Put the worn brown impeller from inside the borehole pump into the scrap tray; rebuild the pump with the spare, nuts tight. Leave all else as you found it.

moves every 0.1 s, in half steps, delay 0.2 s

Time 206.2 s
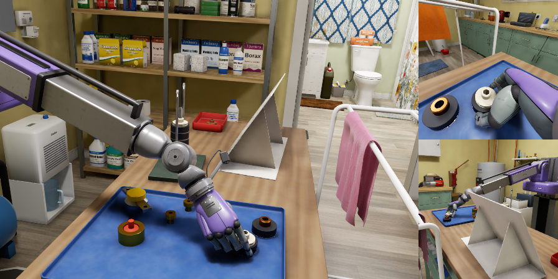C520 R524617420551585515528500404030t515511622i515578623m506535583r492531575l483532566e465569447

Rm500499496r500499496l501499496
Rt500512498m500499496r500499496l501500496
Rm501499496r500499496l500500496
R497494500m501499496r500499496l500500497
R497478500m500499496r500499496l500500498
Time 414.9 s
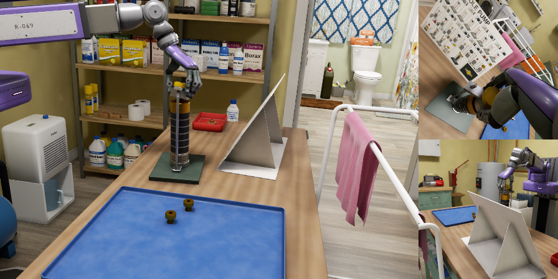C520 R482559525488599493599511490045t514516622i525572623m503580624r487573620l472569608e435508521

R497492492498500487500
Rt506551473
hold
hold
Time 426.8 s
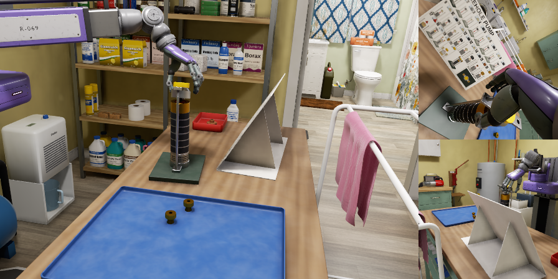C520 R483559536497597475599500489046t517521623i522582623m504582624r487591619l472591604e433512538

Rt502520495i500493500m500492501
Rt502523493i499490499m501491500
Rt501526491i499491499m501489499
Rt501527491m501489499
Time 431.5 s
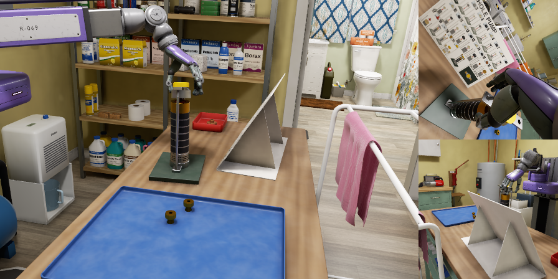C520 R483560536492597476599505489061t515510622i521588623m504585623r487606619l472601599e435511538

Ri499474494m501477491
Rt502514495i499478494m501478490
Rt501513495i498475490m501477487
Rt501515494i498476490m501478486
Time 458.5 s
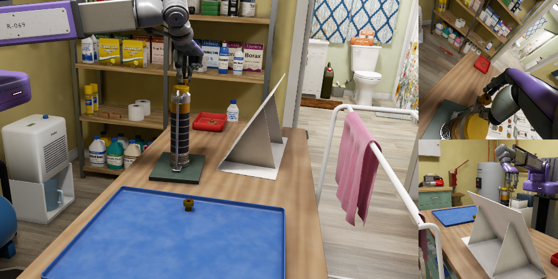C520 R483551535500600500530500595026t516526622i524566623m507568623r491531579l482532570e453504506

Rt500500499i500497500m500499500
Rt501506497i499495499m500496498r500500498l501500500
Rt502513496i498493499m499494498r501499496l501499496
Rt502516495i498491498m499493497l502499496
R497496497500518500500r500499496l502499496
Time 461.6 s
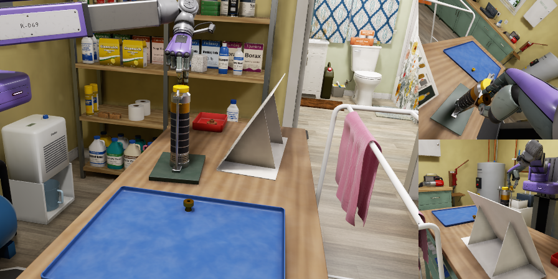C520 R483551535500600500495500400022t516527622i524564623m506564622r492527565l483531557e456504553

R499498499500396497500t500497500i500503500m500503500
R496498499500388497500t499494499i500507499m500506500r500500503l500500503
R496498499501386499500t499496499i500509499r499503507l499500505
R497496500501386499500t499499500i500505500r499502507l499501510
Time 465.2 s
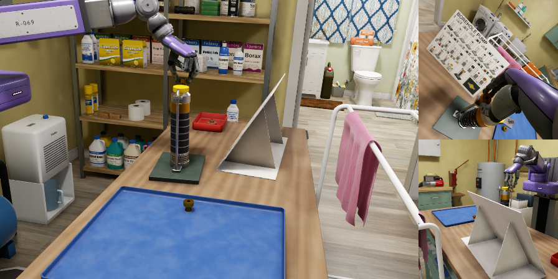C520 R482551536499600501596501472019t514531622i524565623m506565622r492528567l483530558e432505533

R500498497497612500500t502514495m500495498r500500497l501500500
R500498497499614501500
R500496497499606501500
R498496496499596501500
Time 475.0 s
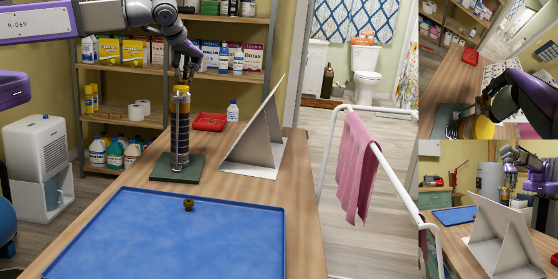C520 R483551535499600500571501570019t514530621i525564623m506564623r492530572l484531563e439505512

R499498499499610499500t503514496i498492498r500499496l500500498
R499496499499612499500r500499496l500501498
R499496499499612499500
R499496499497612500500r500500497l500501499
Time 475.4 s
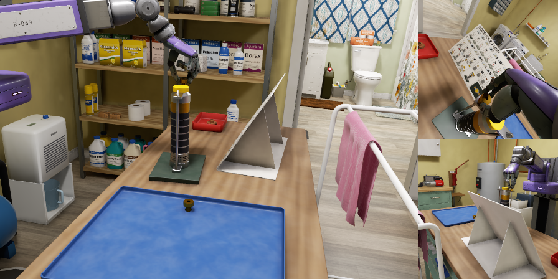C520 R483552535499600501600501501019t515531621i525564623m505564623r492528568l484530559e431505527

R499496499497612500500
R499496499497612500500
R497496497497612500500i498491498r499501497
R499496499499612501500
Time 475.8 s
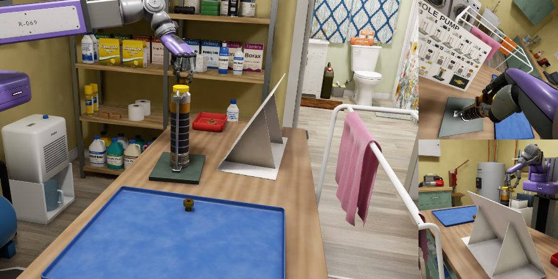C520 R483551536500600501572501430019t515530622i524564623m505564623r492528566l483531557e439504544

R500496497499602501500
R498496496497586503500
R497496497497552503500
hold
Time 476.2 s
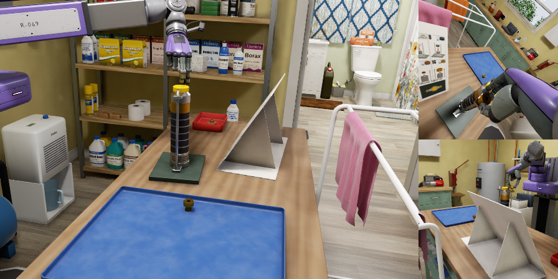C520 R483551536501600501506501400019t515530622i524564623m505564622r492529564l483531557e456504553

hold
hold
Rt501508498i499496499m500497499r500500499l501500500
R497496497500492500500t499500500i500499500m500501500r500500501l500500501
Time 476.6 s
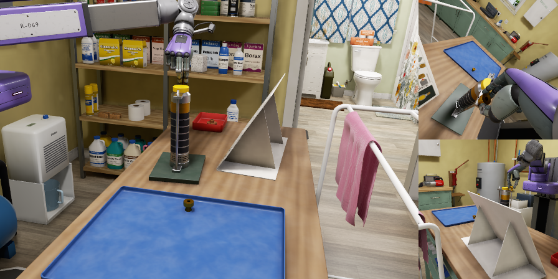C520 R483551536500600500490500400019t515530622i524564623m505564622r492529564l483531557e458504553

R497496497500464500500t500499500i500501500r499500500l500500501
R497498497500434500500m500501500r500500499l500500501
R496498499500410500500t500500499i500501500m500501500r500500499l501500500
R496498499500396500500t500500499i500501500m500501500
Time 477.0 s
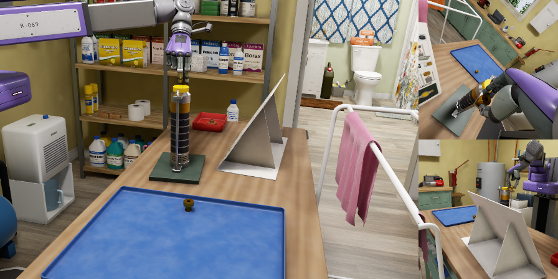C520 R483551535500600500514500401023t515527622i524565623m505565623r492529565l482531557e452504552

R497498497501390499500t500496500i500505500m500505500r500500501l500500501
R499498499501388499500t500495500i500506500m500505500r500500504l499501504
R499496499501388499500t500497500m501505500r499502509l500500506
R499496499501388499500l500501509
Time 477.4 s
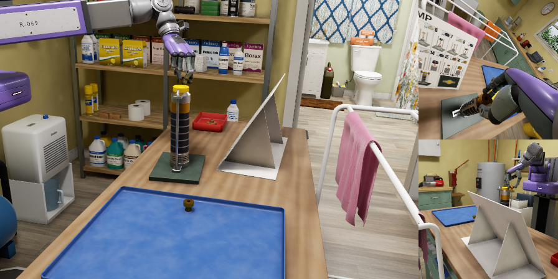C520 R483551535499600500577501436030t515525622i524569623m505569623r492529566l482531558e436505541

R499498499503388497500r499502508l500501507
R499498499503390497500i499500500r500501504
R497498497503390497500r500501503l500501502
R500496497503390500500l500500504
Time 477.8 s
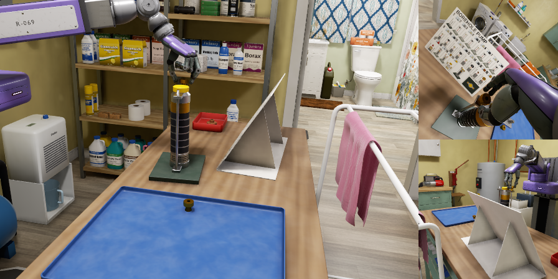C520 R483551536499600499600501509033t515523622i524572623m506572623r491531576l482532567e432505523

R500496497503388500500
R500496497503390500500l500500502
R499498499503398500500l500500502
R499498499504414501500l500500501
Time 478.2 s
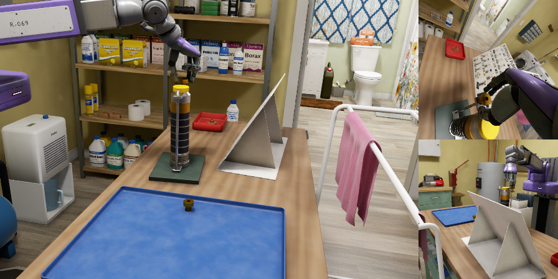C520 R482551535500600498565501576033t515523622i523572623m506572623r491532578l482532570e442504510

R500496497504448501500
R500496497503478500500
hold
hold
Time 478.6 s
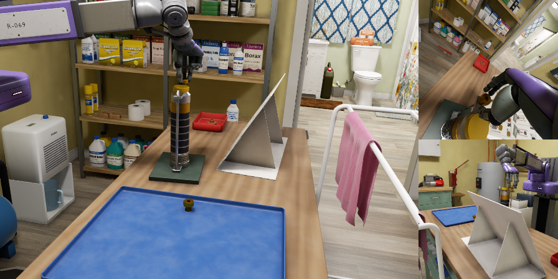C520 R483551535500600500530500595033t515523622i523572623m506572623r491532578l482532570e453504506

Rt500501500i500498500m500499500
Rt500505500i500495500m500495500
Rt500508500i500493500m500492500
Rt500509500m500495500
Rt500504500i500494499m500495500
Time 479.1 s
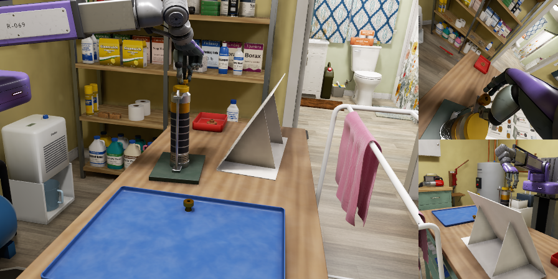C520 R483551535500600500530500596028t515526622i523568623m506569623r491532578l482532570e453504506

Rt501502499i500498499m500499499
Rt501507497i499495499m500496498r500499497l501500498
Rt502514495i499493499m500493497r500499496l502499496
R499498499500506500500t502515495r500499496
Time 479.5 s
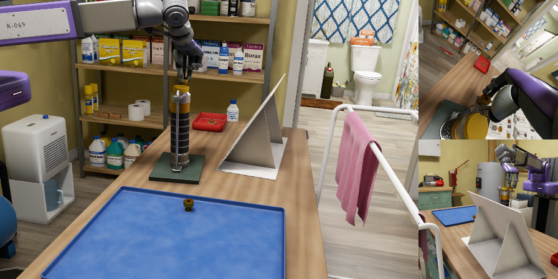C520 R483551535500600500530500596022t515529622i524565623m506566623r491532578l482532570e453504506

R499498499500534500500i499492498r500499496l502500496
R499498499500564500500m499493497r500499496l502500496
R496498499500590500500m499493498r500499496l501499496
R497498497500604500500r500499496l501499496
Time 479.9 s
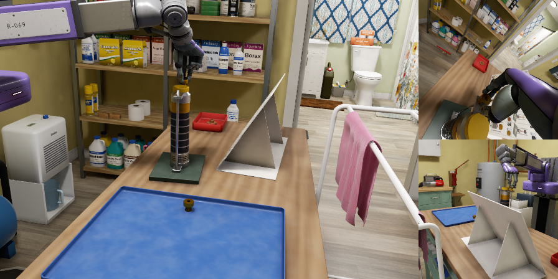C520 R483551535500600500544500590020t515530621i524564623m507565622r491530574l483531565e447504507

R497498497499610499500r500499496l500499496
R499498499499610499500
R497498500499612499500r500499496l500500498
R499498499499612499500
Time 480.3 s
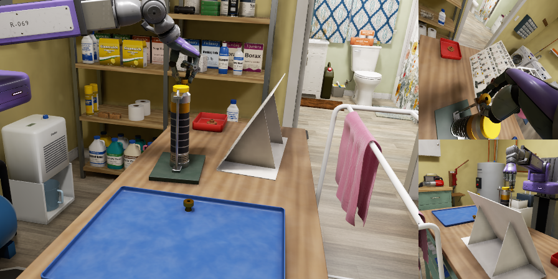C520 R483551535499600500592501539019t515530621i524564623m506565623r492529570l484530560e433505518

R499498499497610497500r500500496l500501499
R499498499497612500500
R499498499497612500500
R499498499497612500500r500500497l501500500
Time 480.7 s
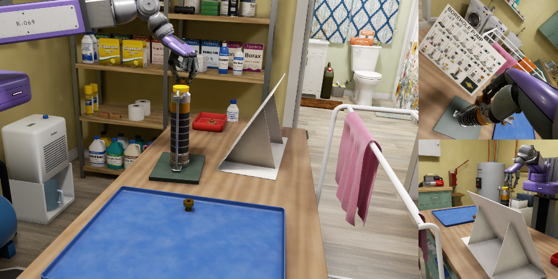C520 R483551536500600501593501463019t515530621i524564623m506565623r492529567l483530557e433505536

R497498497497612500500
R499498499499610501500
R499498499499600501500
R497498497499584501500
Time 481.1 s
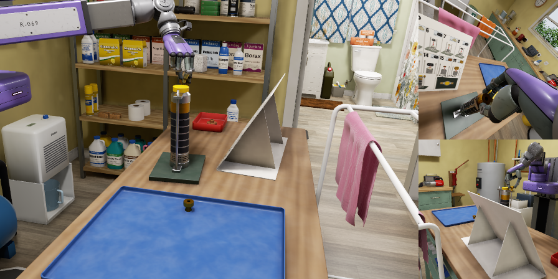C520 R483551536501600501539500408019t516530621i524564623m506564623r492529565l483531556e447504550

R497498497499552504500
R497498497500522503500
hold
hold
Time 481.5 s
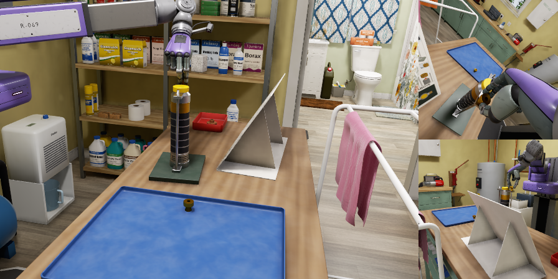C520 R483551536500600500491500400019t516530622i524564623m506564623r492529565l483531556e458504553

R497496497499496501500t500511497i499494499m500495498
R497496497499490501500t500504499i500498500m500498500r500500499
R497498497500464500500t500499500i500501500m500501500r500500501l499500500
R497498497501434501500r499500500l499500500
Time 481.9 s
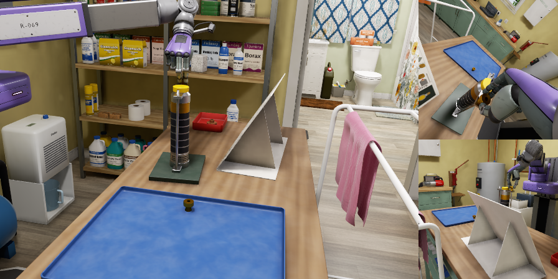C520 R483551535500600500491500400020t516529622i524564623m506564623r492529565l483531556e458504553

R497498497500410500500i500501500m500501500r500500499l501500500
R499498499501396499500t499500500i500501500m500502500r500500499l501500500
R497498500501390499500t499498500i500503500m500504500
R497496497501388499500t500496500i500504500m500504500
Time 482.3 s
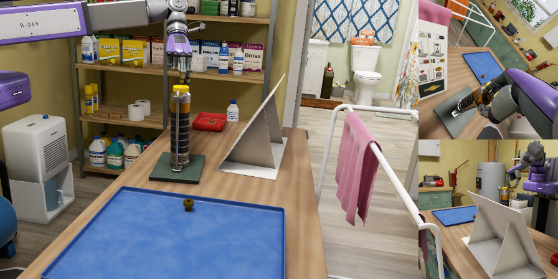C520 R483551535499600500538500408023t516527622i524566623m506565623r492528565l483531556e444504548

R497496497500388497500m500503500
R499498499503388497500t500498500m500503500r500500503l500500506
R497498500503388497500i500502500r500499505
R499496499503388497500r500502509l499501510
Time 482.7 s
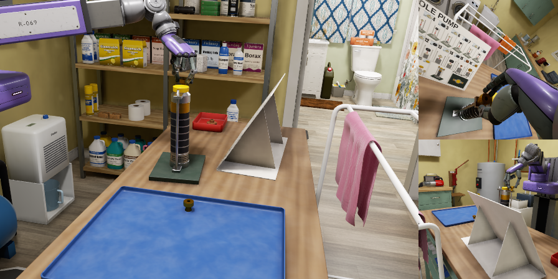C520 R483551535499600499592501461031t516524622i524570623m506569623r492528565l483531556e432505532

R498496496503388497500l499501505
R500496497501388499500r500501504
R500498497501388499500r499502504l500501506
R500498497503390500500
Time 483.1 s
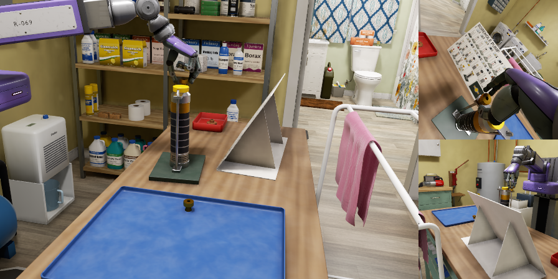C520 R482551535499600499593501537033t516524622i524571623m506571623r492530574l482531565e435505516

R500496497506400500500l500501505
R500496497503414500500
R500496497503448500500
R499496499501478501500
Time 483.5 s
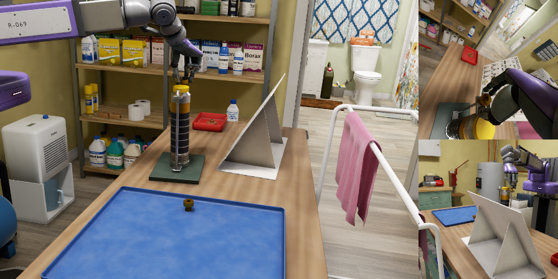C520 R483551535500600499545501589033t515524622i524571623m506571623r491532578l482532570e450504507

hold
R499498499
hold
hold
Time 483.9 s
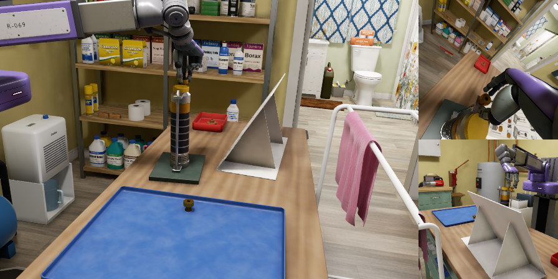C520 R483551535500600500530500595033t516524622i524571623m506571623r491532578l482532570e453504506

Rt499502500i500498500m500498500
Rt499505500i500495500m500495500
Rt500508500i500494500m500492500
Rt500505500i500495500m500495500
Rt500501500i500495500m500495500
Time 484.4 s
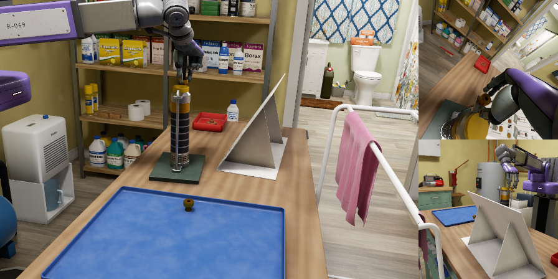C520 R483551535500600500530500595027t515527622i524568623m506568623r491532578l482532570e453504506

Rt500503499i499498500m500498499
Rt501509497i499496499m500495498r500499497l501500499
Rt502515495i499494498m500493497r500499496l501499496
R497498497501506499500t502516495i499493498m500492497l502499496
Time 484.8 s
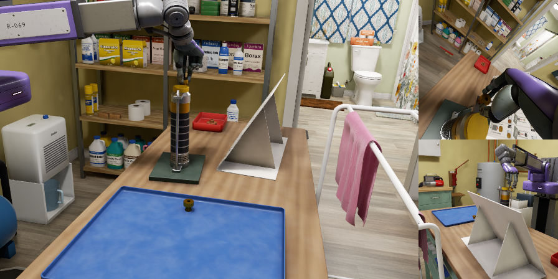C520 R483551535500600500530500595022t515528622i524565623m506565623r491532578l482532570e453504506

R499498499500532500500i499493498r500499496l502499496
R499498499500564500500t500510497i499495499m500494498r500499496l501500496
R497498500500590500500t501511497r500499496l501499496
R497498500499604499500t501513496i499494499m500494498r500499496l501499496
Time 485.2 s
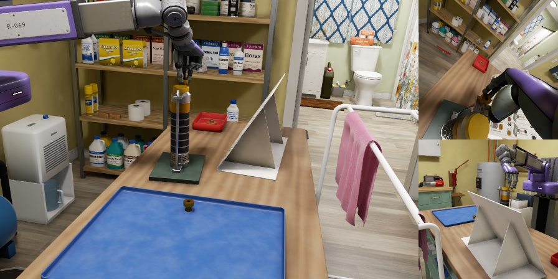C520 R483551535499600500543501590019t515530622i524564623m506565623r491531575l483531565e448505507

R499498499499610499500t502514495m500492497r500499496l501500496
R499498499500610497500t503515495i499493499r500499496l500500497
R499498499500612497500r500499496
R499498499499612499500r500500496l500500498
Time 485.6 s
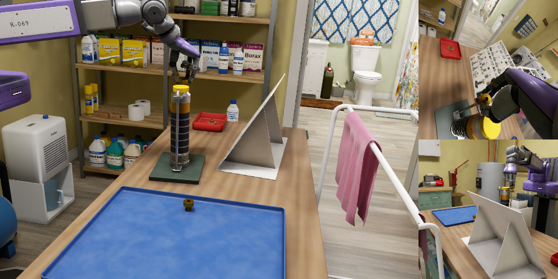C520 R483551535499600500592501539019t514530622i524564623m506565623r491529570l484530560e433505518

R499498499497610500500i498493498r500500496
R499498499497610500500
R499498499497612500500r500500496l500501500
R499498499497612500500
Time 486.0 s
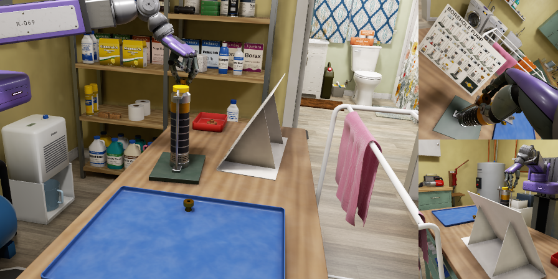C520 R483551536499600501593501463019t514530622i524564623m506565623r492529566l483530557e433505536

R499496499497612500500
R499496499499612501500
R497496497499602501500
R497496497497586503500
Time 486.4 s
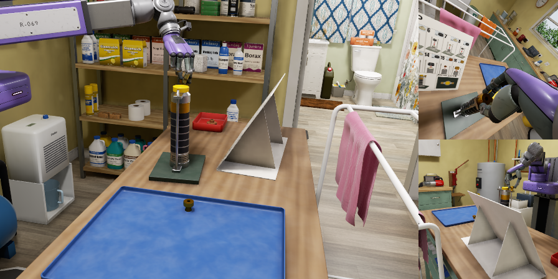C520 R483551536501600501539501408019t515530622i524564623m506565623r492529565l483531556e447504550

R497496497497554503500
hold
hold
hold
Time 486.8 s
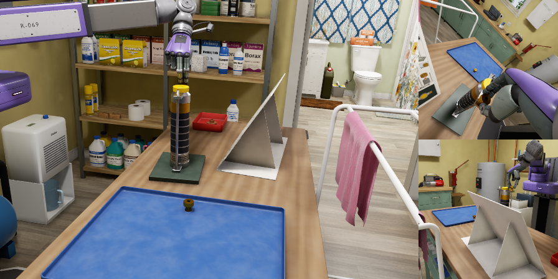C520 R483551536501600500492500400019t515530622i524564623m506564623r492529564l483531556e458504553

R497496497501498501500t501508498i499497500m500496499r500500499
R497496497501490501500t499500500i500499500m500501500r501500500l500499500
R497496497500464500500t500499500i500501500r499500500l500500499
R497498497500436500500m500501500r499500500l500501500
